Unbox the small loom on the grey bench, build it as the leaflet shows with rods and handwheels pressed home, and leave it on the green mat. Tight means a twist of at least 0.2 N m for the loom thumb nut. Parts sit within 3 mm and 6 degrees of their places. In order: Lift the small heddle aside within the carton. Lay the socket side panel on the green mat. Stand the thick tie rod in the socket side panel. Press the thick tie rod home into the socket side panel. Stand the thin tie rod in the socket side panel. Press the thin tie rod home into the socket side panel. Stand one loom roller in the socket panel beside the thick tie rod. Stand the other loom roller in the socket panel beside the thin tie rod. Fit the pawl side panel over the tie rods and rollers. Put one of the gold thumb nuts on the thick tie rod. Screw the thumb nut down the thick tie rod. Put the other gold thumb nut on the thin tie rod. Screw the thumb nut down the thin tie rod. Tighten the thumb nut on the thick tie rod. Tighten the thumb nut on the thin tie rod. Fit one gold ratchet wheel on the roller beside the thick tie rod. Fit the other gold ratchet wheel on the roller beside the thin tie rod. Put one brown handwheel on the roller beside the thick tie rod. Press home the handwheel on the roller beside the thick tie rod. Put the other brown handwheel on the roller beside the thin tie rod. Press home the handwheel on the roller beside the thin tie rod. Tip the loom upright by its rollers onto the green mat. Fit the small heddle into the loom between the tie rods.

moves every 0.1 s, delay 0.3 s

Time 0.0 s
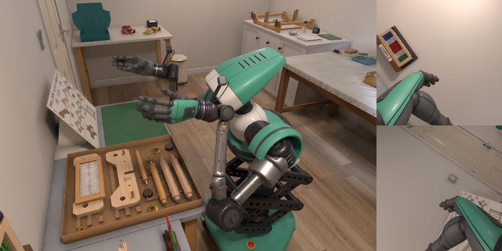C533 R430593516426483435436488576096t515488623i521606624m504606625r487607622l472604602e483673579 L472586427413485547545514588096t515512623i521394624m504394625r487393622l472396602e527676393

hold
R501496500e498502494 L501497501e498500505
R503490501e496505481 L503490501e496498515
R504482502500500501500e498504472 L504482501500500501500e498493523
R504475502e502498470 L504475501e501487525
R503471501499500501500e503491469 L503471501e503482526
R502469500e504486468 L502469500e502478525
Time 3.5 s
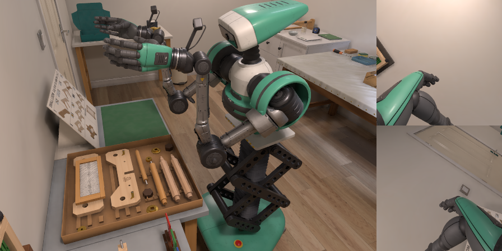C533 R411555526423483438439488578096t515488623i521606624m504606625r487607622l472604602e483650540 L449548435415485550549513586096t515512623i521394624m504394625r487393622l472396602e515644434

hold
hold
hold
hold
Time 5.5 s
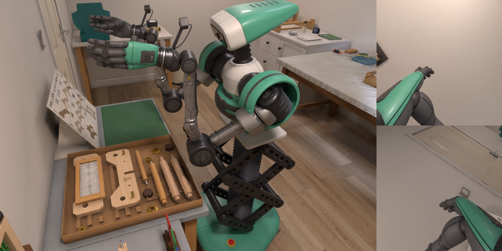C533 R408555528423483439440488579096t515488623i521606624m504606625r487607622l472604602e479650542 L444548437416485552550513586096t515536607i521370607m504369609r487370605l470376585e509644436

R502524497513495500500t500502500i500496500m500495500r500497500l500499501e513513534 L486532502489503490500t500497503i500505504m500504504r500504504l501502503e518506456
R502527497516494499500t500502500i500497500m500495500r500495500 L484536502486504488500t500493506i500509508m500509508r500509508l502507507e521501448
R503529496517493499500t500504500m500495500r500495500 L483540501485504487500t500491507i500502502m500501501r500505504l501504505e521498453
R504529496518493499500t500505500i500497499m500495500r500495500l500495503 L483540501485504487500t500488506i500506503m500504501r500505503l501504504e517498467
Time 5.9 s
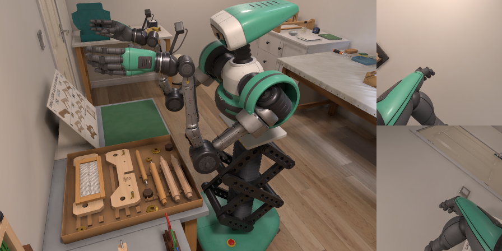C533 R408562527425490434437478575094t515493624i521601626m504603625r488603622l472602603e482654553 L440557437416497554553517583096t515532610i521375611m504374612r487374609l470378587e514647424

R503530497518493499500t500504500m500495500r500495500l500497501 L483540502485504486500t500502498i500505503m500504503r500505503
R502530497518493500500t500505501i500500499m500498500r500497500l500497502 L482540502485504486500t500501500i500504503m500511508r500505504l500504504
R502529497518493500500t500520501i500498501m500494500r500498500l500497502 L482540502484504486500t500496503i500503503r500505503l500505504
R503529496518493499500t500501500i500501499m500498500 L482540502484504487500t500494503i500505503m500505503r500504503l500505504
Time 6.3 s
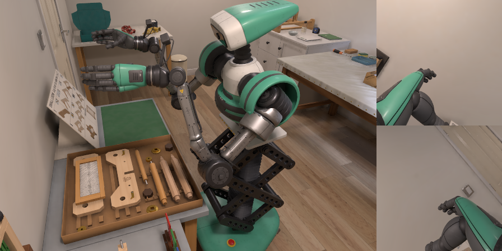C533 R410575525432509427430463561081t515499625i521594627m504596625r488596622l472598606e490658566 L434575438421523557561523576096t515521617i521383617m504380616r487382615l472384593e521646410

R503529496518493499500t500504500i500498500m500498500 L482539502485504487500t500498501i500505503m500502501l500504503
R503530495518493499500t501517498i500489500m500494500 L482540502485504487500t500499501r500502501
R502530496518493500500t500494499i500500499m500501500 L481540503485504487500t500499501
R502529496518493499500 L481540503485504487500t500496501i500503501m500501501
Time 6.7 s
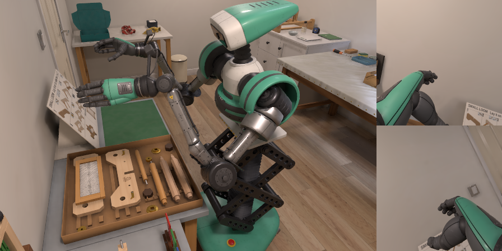C533 R411588524439528426425450543072t515506625i521594626m504592625r488594622l472594608e497658578 L426592438431549553570526566096t515519619i521388621m504388622r488387619l472390598e522645406

R502529495518493499500 L481540503485503486500t500499500i501500500m500499500
R503529495518493499500i500502500 L482540503484503487500i500499500m500499500
R503530495518493499500 L482540503485504487500t500501500
R503530495518493499500e507484522 L481541503485504487500e490489502
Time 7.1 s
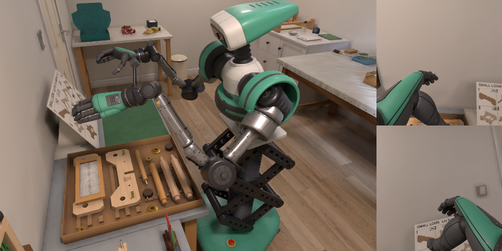C533 R412600522447547430421442521076t515502625i521593625m504593625r488594622l472593608e502655588 L419610439446572544579525557096t515516620i521391622m504389623r488388619l472391599e521642405

R503530494518493500500e505484520 L481541503485504487500
R503530494518493500500 L481541504485504487500
R503530494518493499500 L481541504485503487500
R502529494518494499500 L481541504484503487500
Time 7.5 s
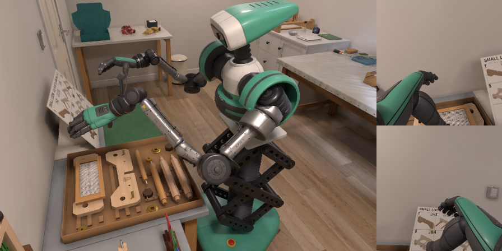C533 R414613520453564439420440498078t515501624i521594625m504593625r488594622l472593608e505649597 L412627440463588529586521547096t515517620i521389622m504388623r488388619l472391599e517638406

R503530494518493499500 L481542504484504487500
R503530494518493500500 L482542504486504489500
R503530494518493499500 L485542503488503491500
R503529494517494499500 L490537503491502493500
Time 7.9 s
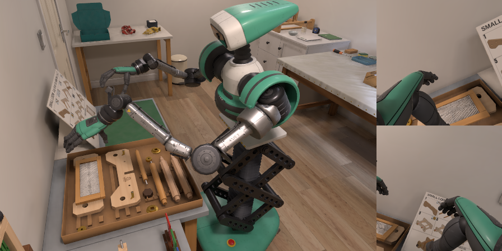C533 R415626518459579454420445476078t515501624i521594626m504593625r488594622l472593608e504643602 L405645441482598510592513538096t515517620i521389622m504388623r488388619l472391599e510633413

R503526494515494499500 L495528502
R503522495512495500500 L499517500498500499500
R503517496508496500500 L501508500
R502512497505498500500 L501501500500500500500
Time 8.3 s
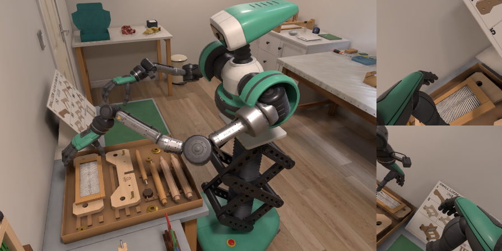C533 R416639516464588470423454457078t515501624i521593626m504593625r488594622l472593608e502638604 L401660441492600498594508533096t515517620i521389622m504388623r488388619l472391599e506632420

hold
R500501500
hold
hold
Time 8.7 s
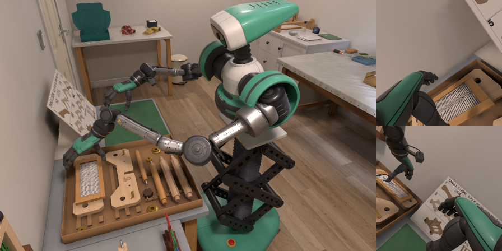C533 R417644515465591477424458450078t515501624i521593626m504593625r488594622l472593608e501637603 L401662441493600497594508533096t515517620i521389622m504388623r488388619l472391599e506633420

L502508495
L504516491
L504525489
L502528491
L501529494e505507498
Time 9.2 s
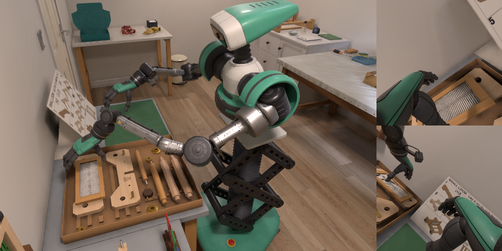C533 R417644515465591477424458450078t515501624i521593626m504593625r488594622l472593608e501637603 L402665439493600497594508534096t515517620i521389622m504388623r488388619l472391599e508635419

L500525498
L499518500
L499513501
hold
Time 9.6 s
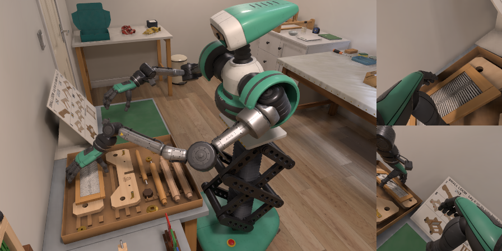C533 R417644515465591477424458450078t515501624i521593626m504593625r488594622l472593608e501637603 L403676437493600497594508534096t515517620i521389622m504388623r488388619l472391599e510638418

L500501500
hold
hold
hold
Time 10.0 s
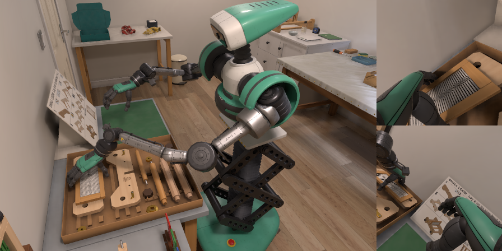C533 R417644515465591477424458450078t515501624i521593626m504593625r488594622l472593608e501637603 L402680437493600497594508533096t515517620i521389622m504388623r488388619l472391599e510639419

hold
L500500500500500499500
Lt500497502i500505503m500504502r500503502l500503502
L500500500t500495503i500507504m500506503r500505503l500505503
L501500500500499500500t500494503m500506502r500505502l500504503
Lt500498501i500501500m500506501r500506501l500503502
Lm500505500r500505500
L500502499m500505500r500505500l500502501
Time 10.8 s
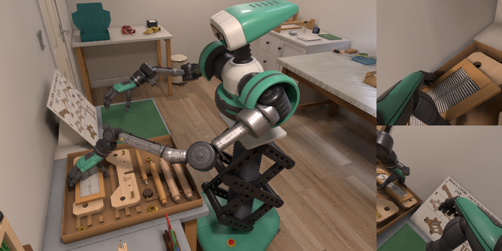C533 R417644515465591477424458450078t515501624i521593626m504593625r488594622l472593608e501637603 L402680437493600497594507534096t515516622i521392623m504393625r488392621l472395601e510639419

Lm500505500r500505500
Lm500505500r500505500
Lt500490503i500504501m500501500r500501500l500503502
Lt500486504i500504501l500504502
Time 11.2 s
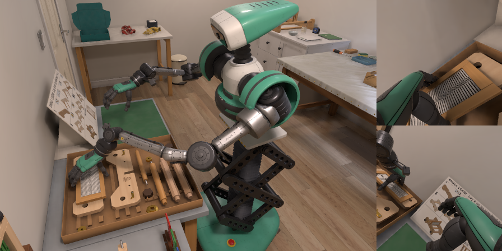C533 R417644515465591477424458450078t515501624i521593626m504593625r488594622l472593608e501637603 L402680437493600497594507534096t514517621i521393624m504399625r488399622l472397603e510639419

Lt500487504r500501500
Lt500490503m500502500
Lt500491503
hold
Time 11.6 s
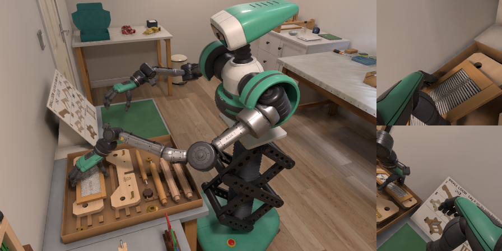C533 R417644515465591477424458450078t515501624i521593626m504593625r488594622l472593608e501637603 L402679437493600497594508534096t515514622i521395624m504399625r488400621l472402605e510639419

hold
R507492498501501499500 L500491500
R515482496 L501479499
R524471493502501498500 L502463496
R529465491502502496500 L505454491t499489503r500503501
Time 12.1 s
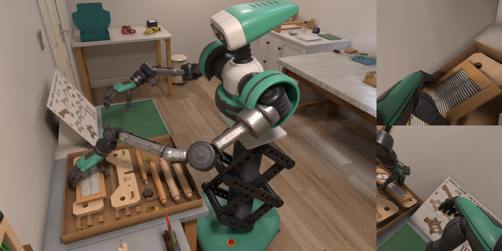C533 R417644515465591477424458450078t515501624i521593626m504593625r488594622l472593608e500637603 L402679437493600497594507534096t515516622i521395624m504400625r488400621l472402605e510638419

R532461484502503495500 L512454480t498488503m500504500r500504501
R529463476502503495500 L519463468
R520471463503503494500 L523471458t498488503i501501501m500505501e518495466
R510480452503503494500 L525475455t499487503i501502501m500506501
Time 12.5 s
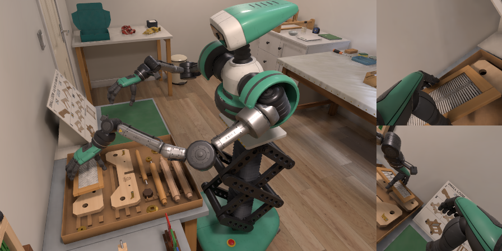C533 R427632512468592480421462451078t515501624i521593626m504593625r488594622l472593608e495634601 L403664434493600497594507534096t515513623i521398625m504399625r487399621l472402605e510635414

R502489446503502495500 L526476454
R497495444503502496500 L526477455t499486503i500504501m501507500r501505501
R494498444503503496500 L526476455t498485503i499505501m501508500r501506501
R492500445503503495500 L525476455t498484503i499506501
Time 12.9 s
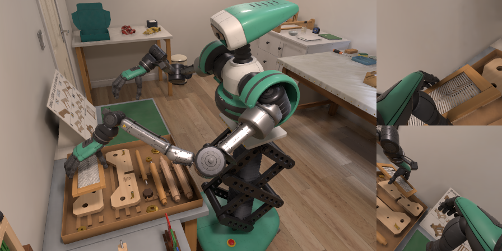C533 R434622497475595484416470454078t515501624i521593626m504593625r488594622l472593608e476634581 L413653418493600497594508534096t515511623i521397625m504399625r487399621l472402605e518633401

R490503446502503495500 L525475455t498483504i499506502m500509501
R488508447502503496500 L525476455t498482504
R484514449502503496500 L526476456t499480504i500507502r501507501
R480521453502503496500 L526476456e521487480
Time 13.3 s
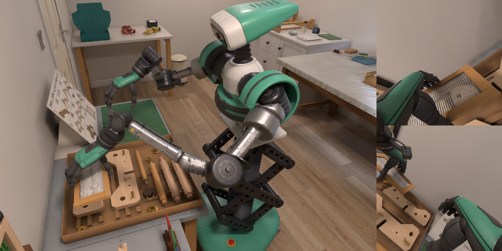C533 R431622475481598490413479456078t515501624i521593626m504593625r488594622l472593608e466630556 L423643400493600497594507534096t515511623i521398625m504399625r487399621l472402605e527631391

R477528459502503495500 L524477459t498478504i500508502m501511500e519486482
R474534465502503495500 L521479463t498477504i499509502
R472538471501503496500 L516484471
R471541475501503496500 L512488479
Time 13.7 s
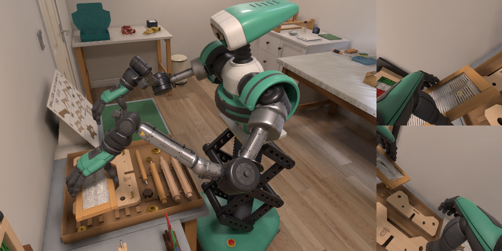C533 R425629454488599494410486459078t515501624i521593626m504593625r488594622l472593608e466627538 L433633381493600498594507534096t515511623i521398625m504398626r487398621l472402605e535626383

R470543477501504496500 L506494489
R471543478501503495500 L502497496499500499500
R476542483501503496500
R483539489e504495484 L500499501
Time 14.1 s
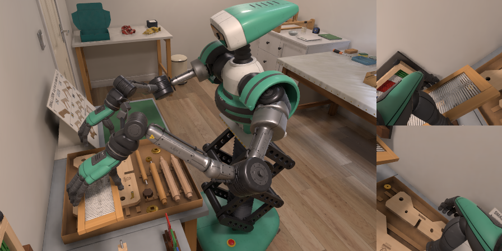C533 R414644442495600498407494463078t515501624i521593626m504593625r488594622l472593608e468626526 L440628370493600498594507534096t515511623i521398625m504399626r487398621l472402605e539624380

R490531496500501499500e501496495
R495522500e498497502
R499513501
Lt497477503m501511500r501508502
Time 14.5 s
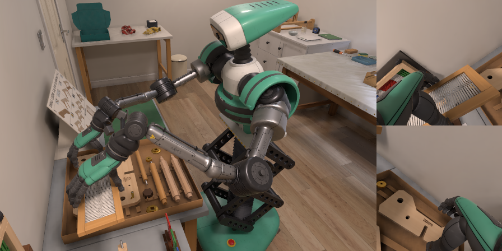C533 R406660436500600501406500466078t515501624i521593626m504593625r488594622l472593608e470624518 L440628370494600497594507534096t515511623i521398625m504399626r487398621l472402605e539624380

hold
hold
R500507498499501500500e500499499
R501516495e501498497
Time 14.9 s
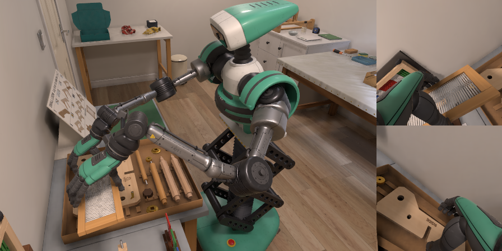C533 R406664436500600501406500466078t515501624i521593626m504593625r488594622l472593608e470624518 L440627370494600497594507534096t514510624i521398625m504399626r487399622l472402605e539624380

R501523495e501499497
R500526496e502499497
R500525499e501501498
R500520500499500500500e501500499
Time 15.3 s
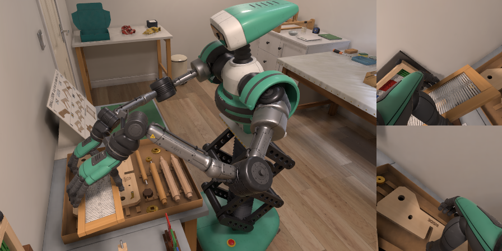C533 R406669434500600500406500467078t515501624i521593626m504593625r488594622l472593608e470623517 L440627370494600497594507534096t514510623i521398625m504399626r487399622l472402605e539624380

R500515501
R500510501
R501506500e500499499 Lt499479504m501512501r501507501
hold
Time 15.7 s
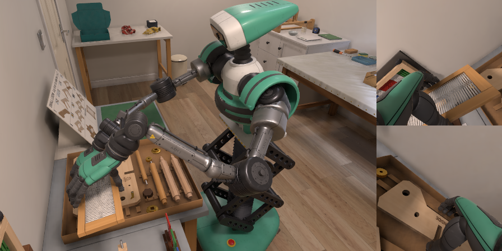C533 R406678434500600499406500467078t515501624i521593626m504593625r488594622l472593608e471623517 L440627370494600497594507534096t514510623i521398625m504399626r487399622l472402605e539623380

hold
hold
hold
hold
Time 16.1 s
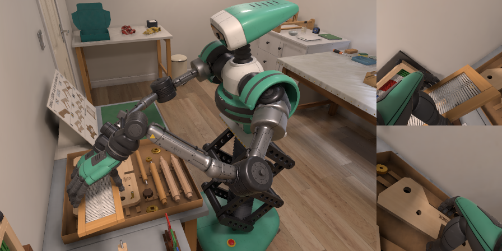C533 R406680434500600499406500467078t515501624i521593626m504593625r488594622l472593608e471623516 L440627370494600497594507534096t514511623i521398625m504399626r488399622l472402605e539623380

hold
R500499501
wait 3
R501499499
R501500499t500503500i500498500m500497500r500497500l500497501
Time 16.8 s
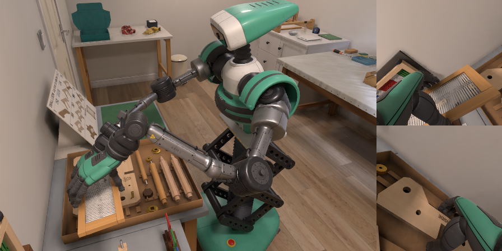C533 R406680434500600499406500467078t515501624i521593626m504593625r488594622l472593608e471623517 L440627370494600497594507534096t514511623i521398625m504399626r488399622l472402605e539623380

R501500499t500505500i500496500m500495500r500495500l500495502
Ri500496500m500495500r500495500l500494501
Rt500505500i500496500m500495500r500495500
Rt500504500i500496500m500495500r500495500l500497499
Rt500504500i500495500m500495500r500495500l500496500
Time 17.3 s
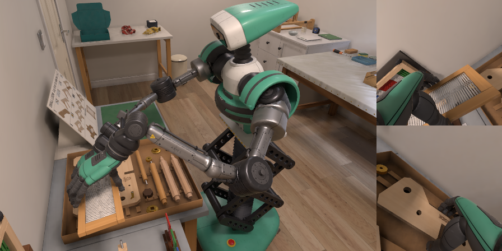C533 R406680433500600499406500467071t515504624i521591625m504590625r488590622l472588609e471623516 L440627370494600497594507534096t514511623i521398625m504399626r488399622l472402605e539623380

Rt500504500i500495500m500495500r500495500l500495500
Rt500499500i500495500m500501500r500495500l500495500
Rt500501500i501500500m500499500r499500500l500499500 Lt498479504i499507502m500511500r501508501
Rt500515499i500495499m500497499r500499500
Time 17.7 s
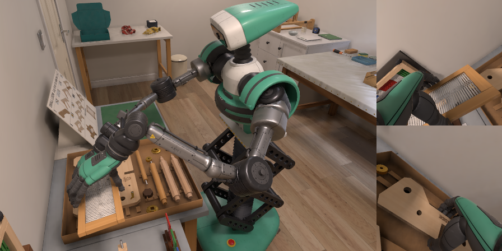C533 R406680433500600499406500467062t515508624i521585625m504585625r488585622l473583609e471623516 L440627370494600497594507534096t514511623i521398625m504399626r488399622l472402605e539623380

Rt501529496i500488499m500492499r500497500
Rt502537493i499483498m500490498r501495500
Rt502535493i499482498
Rt502536492i499480497m500487498l500498500
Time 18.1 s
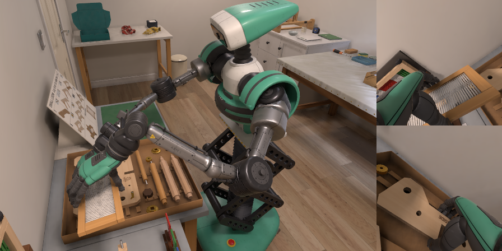C533 R406680433500600499406500467060t515509624i521584625m504584625r487584622l472581609e471623516 L440627370494600497594507534096t514511623i521398626m504399626r488399622l472402605e539623380

hold
Rt502535492r500495499
Ri500480498
R500497500e498495500 L502499501
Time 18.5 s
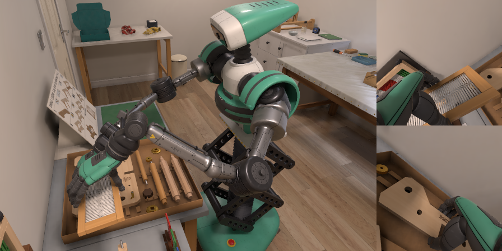C533 R406680433500600499406500467058t516511624i520584625m504584625r488584622l472580609e471623516 L440627370494600497594507534096t514512623i521398626m504399626r488399622l472402605e539623380

R500487500e495489502 L506499504
R500474501e492483505 L511499508501500501500
R501460501e490479508 L516499512t498480504i500506502
R502450503t500535492r501495500 L520499515
